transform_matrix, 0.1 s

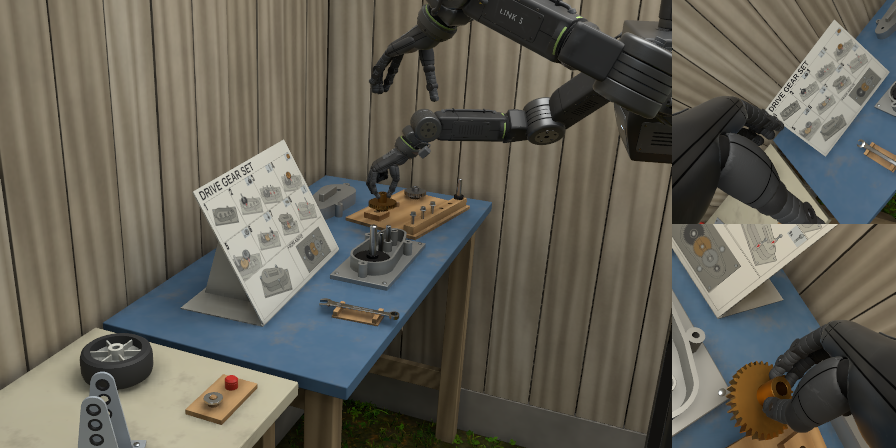R 629 -251 119, 0 0 -100, 98 21 0, 15, tips 12 26 104, 20 53 105, 5 54 105, -8 35 47, -18 35 42. L 512 320 504, 0 0 -100, -90 43 0, 81, tips 13 10 103, 18 -89 104, 3 -90 105, -11 -90 102, -24 -88 86. Base. Camera 357 1631 782, 19 -91 -37, -98 -21 2
right matrix: -0.213 0.977 0.001 0.629 0.977 0.213 -0.004 -0.251 -0.004 0.000 -1.000 0.119; gripper: 0.015; thumb: 0.012 0.026 0.104; index: 0.020 0.053 0.105; middle: 0.005 0.054 0.105; ring: -0.008 0.035 0.047; little: -0.018 0.035 0.042
left matrix: -0.431 -0.902 -0.001 0.512 -0.902 0.431 -0.003 0.320 0.004 0.000 -1.000 0.504; gripper: 0.081; thumb: 0.013 0.010 0.103; index: 0.018 -0.089 0.104; middle: 0.003 -0.090 0.105; ring: -0.011 -0.090 0.102; little: -0.024 -0.088 0.086
base: 0.000 0.000 0.000

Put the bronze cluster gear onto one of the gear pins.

right matrix: -0.235 0.972 0.010 0.621 0.972 0.235 -0.007 -0.185 -0.009 0.008 -1.000 0.132; gripper: 0.000; thumb: 0.015 0.043 0.098; index: 0.018 0.044 0.102; middle: 0.005 0.046 0.101; ring: -0.008 0.035 0.048
left matrix: -0.431 -0.902 -0.001 0.512 -0.902 0.431 -0.004 0.320 0.004 -0.001 -1.000 0.504
